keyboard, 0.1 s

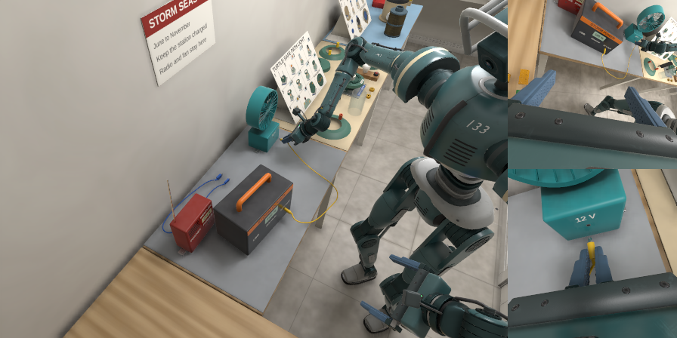R 134 989 1065, -58 74 33, 49 1 87, 10. L 273 694 293, -43 61 66, 60 -35 71, 110. Base. Camera 1053, 0 74 67, 100 1 0

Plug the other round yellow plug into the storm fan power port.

R> a5 f1 w3 x10
